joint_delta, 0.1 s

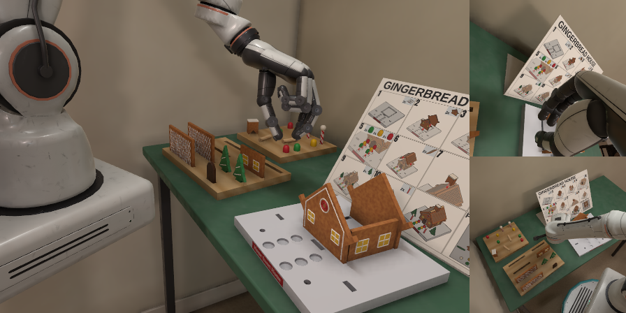R joints 1 8 128 -78 57 80, 507 -163 948, -18 -23 -96, 57 -81 9, 19, tips 21 46 177, 33 86 178, 9 86 178, -14 57 94, -30 56 84. Torso joints 523. Base. Camera -154 -515 1181, 74 55 -37, 61 -80 3

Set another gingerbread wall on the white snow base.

R451508505481460474501t500500500i500501500m500500500r500500500l500500500
